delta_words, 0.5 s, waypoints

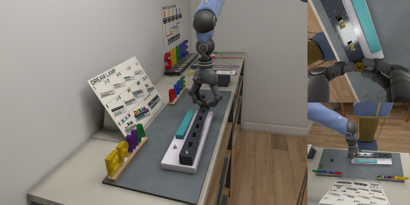R 195 455 1000, 0 100 0, -69 0 73, 14, tips 0 -19 158, 15 18 160, -15 17 159. Base. Camera 1392, -3 39 92, 100 9 0

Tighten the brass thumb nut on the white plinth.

R left 2 cw 53 close 14t500513493i500488494m500489495 B500500500
